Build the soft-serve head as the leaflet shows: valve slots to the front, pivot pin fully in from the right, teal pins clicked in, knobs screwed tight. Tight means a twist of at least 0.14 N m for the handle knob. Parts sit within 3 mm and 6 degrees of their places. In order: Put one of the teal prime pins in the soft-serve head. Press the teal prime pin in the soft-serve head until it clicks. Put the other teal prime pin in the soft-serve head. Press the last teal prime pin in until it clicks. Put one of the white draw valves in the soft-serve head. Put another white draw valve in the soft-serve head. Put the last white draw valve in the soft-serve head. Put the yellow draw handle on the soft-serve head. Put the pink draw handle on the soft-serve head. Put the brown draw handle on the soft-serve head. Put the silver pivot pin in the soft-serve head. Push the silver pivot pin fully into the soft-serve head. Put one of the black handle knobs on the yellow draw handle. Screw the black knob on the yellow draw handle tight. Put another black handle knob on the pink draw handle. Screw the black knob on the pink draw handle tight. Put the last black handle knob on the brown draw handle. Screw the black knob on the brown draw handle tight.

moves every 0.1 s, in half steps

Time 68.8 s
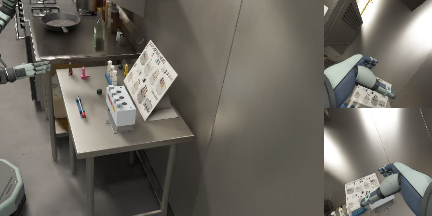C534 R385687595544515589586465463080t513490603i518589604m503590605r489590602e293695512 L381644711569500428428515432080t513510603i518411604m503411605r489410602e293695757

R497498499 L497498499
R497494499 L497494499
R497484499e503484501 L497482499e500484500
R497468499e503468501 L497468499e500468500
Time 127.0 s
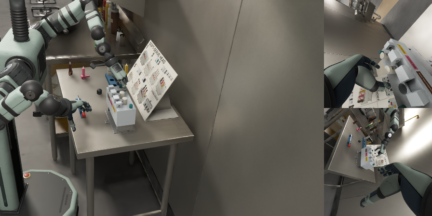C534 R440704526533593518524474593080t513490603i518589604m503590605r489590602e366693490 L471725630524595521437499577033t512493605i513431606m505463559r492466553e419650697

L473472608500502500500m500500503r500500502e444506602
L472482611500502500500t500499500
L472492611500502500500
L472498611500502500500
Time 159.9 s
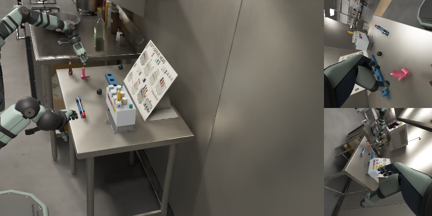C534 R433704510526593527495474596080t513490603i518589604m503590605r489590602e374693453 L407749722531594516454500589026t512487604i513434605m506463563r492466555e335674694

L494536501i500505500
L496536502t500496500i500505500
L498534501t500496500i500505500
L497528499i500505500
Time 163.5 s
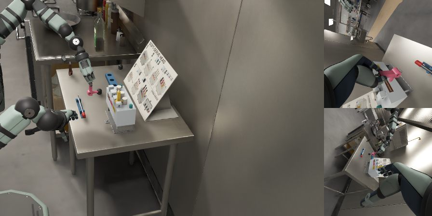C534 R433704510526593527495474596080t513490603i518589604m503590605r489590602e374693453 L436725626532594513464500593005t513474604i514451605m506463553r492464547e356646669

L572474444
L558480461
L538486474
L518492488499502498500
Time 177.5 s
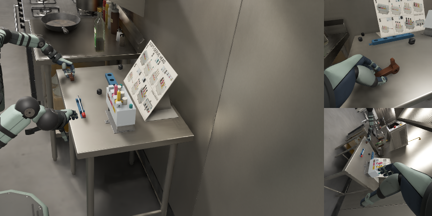C534 R433704510526593526495474596080t513490603i518589604m503590605r489590602e374693453 L387772723530575441411500455007t512475605i513445606m505464562r492466556e307705696

Lt500494500i501506500
Lt500498499i500503499
Lt500494498i501507498m500500499r500500499
Lt501490496i502511496m500500497r500500497
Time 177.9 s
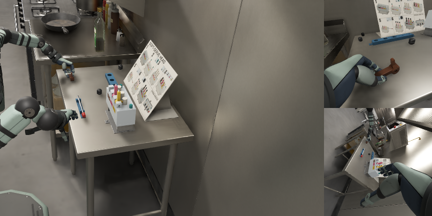C534 R433704510526593526495474596080t513490603i518589604m503590605r489590602e374693453 L387772723530575441411500455004t512473605i513448606m505463562r492466555e307705696

Lt501487496i502512496
Lm500500497
Li502512496m500500497r500500498
Lr500500498
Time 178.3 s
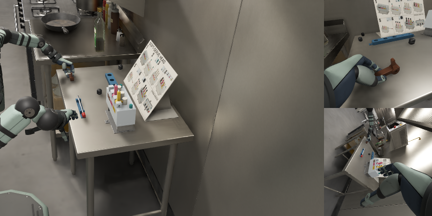C534 R433704510526593526495474596080t513490603i518589604m503590605r489590602e374693453 L387772723530575441411500455003t512472605i513449605m505463558r492466552e307705696

Lm500500497r500500498
hold
Lm500500497r500500498
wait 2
L497498499t502487496m500499498r500499498
hold
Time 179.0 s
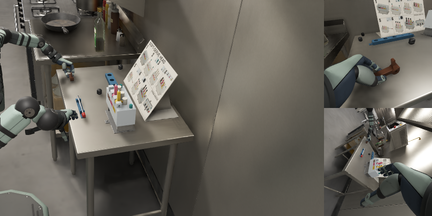C534 R433704510526593526495474596080t513490603i518589604m503590605r489590602e374693453 L387772723530575441411500455004t513472605i513449606m505463553r492466549e307705696

hold
L496480497
L498462496505500502500t502488496r500499499
L502458492521500509500
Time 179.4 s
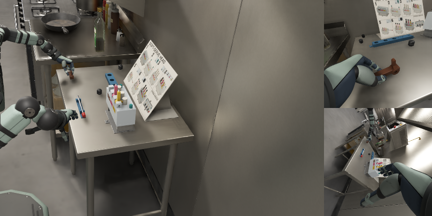C534 R433704510526593526495474596080t513490603i518589604m503590605r489590602e374693453 L387767723529577443411501455004t513472605i513449606m505462553r492465547e305703696

L507466484536500519500
L508470482547500522500
L510472481549500523500
L511474483549500523500
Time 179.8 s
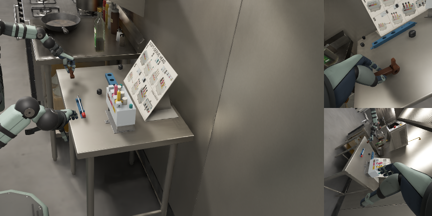C534 R433704510526593526495474596080t513490603i518589604m503590605r489590602e374693453 L389762720515595472411500455004t513472604i513449606m505462553r492464547e300695696

L511476483550500525500
L509476484550500525500
L510476481550500525500
L510478481550500525500
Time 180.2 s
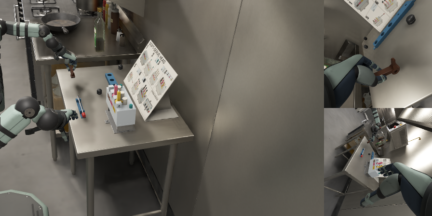C534 R433704510526593526495474596080t513490603i518589604m503590605r489590602e374693453 L391758718496600508411500455004t513472604i513449606m505462553r492464547e303695697

L511480483550500525500
L511482483550498525500
L509484484549498523500e576518502
L508488486537500518500e568506499
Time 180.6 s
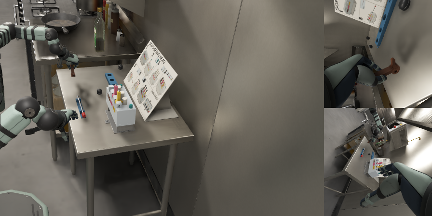C534 R433704510526593526495474596080t513490603i518589604m503590605r489590602e374693453 L393754715480589542411501455004t513472604i513449606m505462553r492464547e316699698

L506494490523500513500
L502500492516500509500e540498498
L502500492516500507500e541492496
L507500487513500507500e546476497
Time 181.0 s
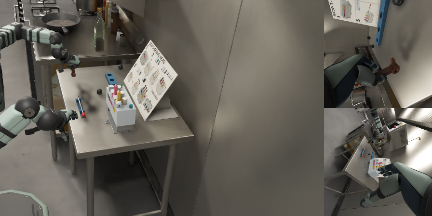C534 R433704510526593526495474596080t513490603i518589604m503590605r489590602e374693453 L394753714474581552411500455004t513472604i513449606m505462553r492464547e325698697

L507502487513500507500e553450493
L502502492516500509500e561434487
L500502496519500510500e574428482
L498506496522498511500e585432467
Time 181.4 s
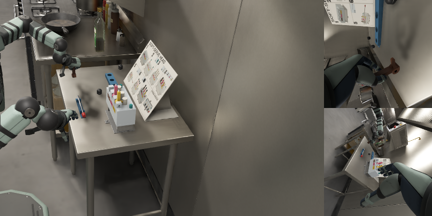C534 R433704510526593526495474596080t513490603i518589604m503590605r489590602e374693453 L395754712470573562410500455004t513472604i513449606m505462553r492464547e338686695

L498506496522498511500e596438454
L499506498522498511500e596446443
L498506501522498511500e588466440
L497508499519500510500e571484447
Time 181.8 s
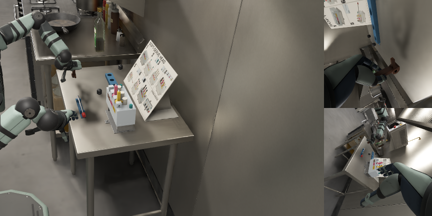C534 R433704510526593527495474596080t513490603i518589604m503590605r489590602e374693453 L395755712464559572411501455004t513472604i513449606m505462553r492464547e357675684

L497506499510500506500e542496468
hold
hold
hold
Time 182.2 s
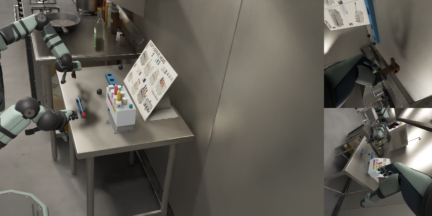C534 R433704510526593527495474596080t513490603i518589604m503590605r489590602e374693453 L395755712463557574411500455004t513472604i513449606m505462553r492464547e362674680

hold
hold
hold
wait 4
L496500502
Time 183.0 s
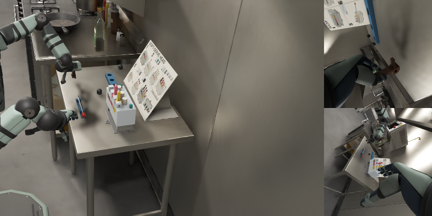C534 R433704510526593527495474596080t513490603i518589604m503590605r489590602e374693453 L395755712463557574411500455004t513472604i513449606m505462553r492464547e362674680

hold
hold
L496502500
L496512500498500501500e512498489
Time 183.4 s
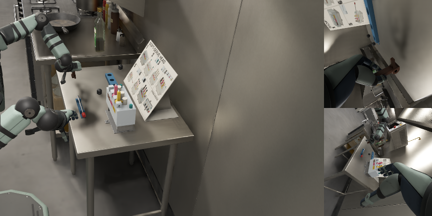C534 R433704510526593527495474596080t513490603i518589604m503590605r489590602e374693453 L395756712463557573411500455004t513472604i513449606m505462553r492464547e362674680

L497522499496500502500e518496483
L498520501e516502487
L497518499e516504487
L496516502e514506488
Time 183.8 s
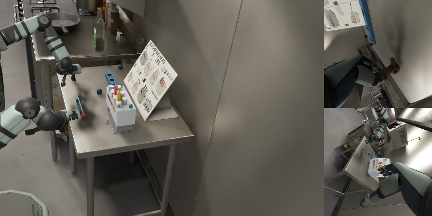C534 R433704510526593527495474596080t513490603i518589604m503590605r489590602e374693453 L395761712462557573411499455004t513472604i513449606m505462553r492464547e365674677

L498514501e514506488
hold
L497502499
hold
hold
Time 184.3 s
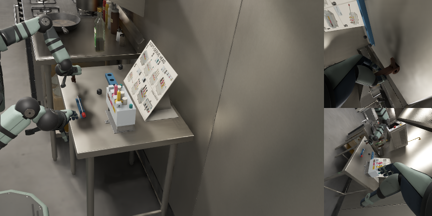C534 R433704510526593527495474596080t513490603i518589604m503590605r489590602e374693453 L395762712462557573411499455004t513472604i513449606m505462553r492464547e367675676

L498502501t501491497i501509497
Lt500497499i500503499e509498491
Lt500501500i500499500
Le509492488
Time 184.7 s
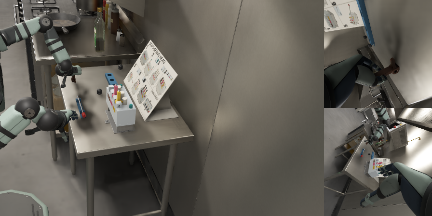C534 R433704510526593527495474596080t513490603i518589604m503590605r489590602e374693453 L395762712462557573411499455006t513473605i513447606m505462553r492464547e368675675

Li500499500e512492484
Lt501501500i500499500
Lt501503500i500497500e509494488
L497498499t500508500i500494500m500501502r500501502
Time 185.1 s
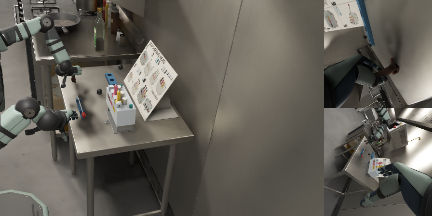C534 R433704510526593527495474596080t513490603i518589604m503590605r489590602e374693453 L395762712462557573411499455009t513475605i513445606m505462553r492464547e370673672

L502486495t500510500i500491500m500500505r500501504e514482476
L504474486498502501500t499511500i499490500m500500506r500501504e513468470
L506462483492508502500m500500505r500501505e491448487
L504458482484516504500m500500505r500501505e460436515
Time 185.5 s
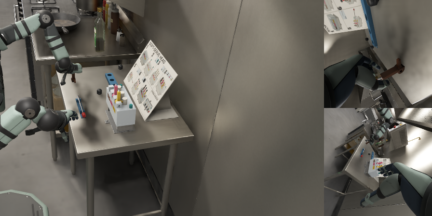C534 R433704510526593527495474596080t513490603i518589604m503590605r489590602e374693453 L396758709464559572410497457024t513486605i513435606m505463558r492466551e371666668

L497468495474526507500m500501504
L492482507465536510500
L490488510461542512500
L491488509462544510500
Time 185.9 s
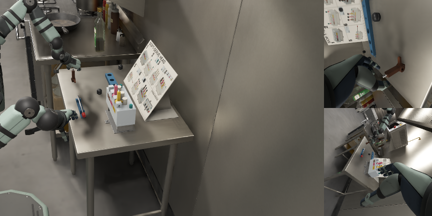C534 R433704510526593527495474596080t513490603i518589604m503590605r489590602e374693453 L396753709477574563403482486026t512487605i512434606m505464562r492466555e349653680

L493488508465546508500
L495488507468550504500
L493490508470552503500
L491490509471554502500e431522524
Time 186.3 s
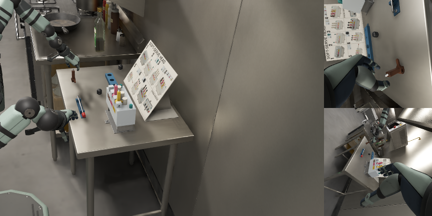C534 R433704510526593527495474596080t513490603i518589604m503590605r489590602e374693453 L395751710495587549406480527026t512487605i512434606m505464562r492466555e327653688

L492490511475554500500e451524518
L492490511477554499500e469524515
L491492509480554497500
L490492508483554494500
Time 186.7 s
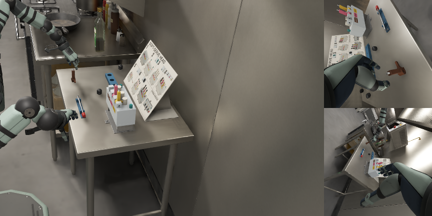C534 R433704510526593527495474596080t513490603i518589604m503590605r489590602e374693453 L395750712514593533424489564026t512487605i512434606m505464562r492466555e319658691

L490492508486554492500
L490492508486550492500
L494494506489538492500
L495496503493526495500
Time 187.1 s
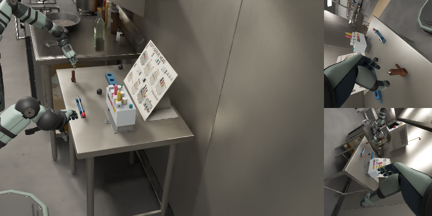C534 R433704510526593526495474596080t513490603i518589604m503590605r489590602e374693453 L394748713528594518448499585026t512487605i512434606m505464562r492466555e321662693

L496498500496514497500
L497498499
hold
hold
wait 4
